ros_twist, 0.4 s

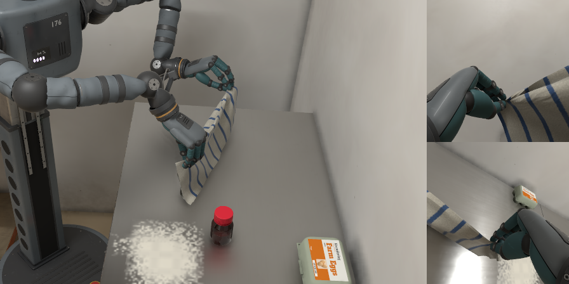R 511 129 131, 0 0 -100, 90 44 0, 0, tips 14 38 125, 21 50 125, 4 47 126, -12 47 121, -27 49 109. L 359 425 149, 80 38 -47, -43 -20 -88, 0, tips 15 -37 125, 22 -50 125, 4 -49 126, -12 -47 122, -28 -49 109. Camera 1247 -625 1010, -52 59 -61, 71 70 8

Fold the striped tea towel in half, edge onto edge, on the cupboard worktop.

right_twist: {linear: {x: -0.008, y: -0.003, z: -0.006}, angular: {x: 0.00, y: 0.00, z: 0.00}}
right_gripper: {position: 0.000}
right_thumb: {thumb_x: 0.000, thumb_y: 0.000, thumb_z: 0.000}
right_index: {index_x: 0.000, index_y: 0.000, index_z: 0.000}
right_middle: {middle_x: 0.000, middle_y: 0.000, middle_z: 0.000}
right_ring: {ring_x: 0.000, ring_y: 0.000, ring_z: 0.000}
right_little: {little_x: 0.000, little_y: 0.000, little_z: 0.000}
left_twist: {linear: {x: -0.010, y: -0.005, z: -0.005}, angular: {x: 0.00, y: 0.00, z: 0.00}}
left_gripper: {position: 0.000}
left_thumb: {thumb_x: 0.000, thumb_y: 0.000, thumb_z: 0.000}
left_index: {index_x: 0.000, index_y: 0.000, index_z: 0.000}
left_middle: {middle_x: 0.000, middle_y: 0.000, middle_z: 0.000}
left_ring: {ring_x: 0.000, ring_y: 0.000, ring_z: 0.000}
left_little: {little_x: 0.000, little_y: 0.000, little_z: 0.000}
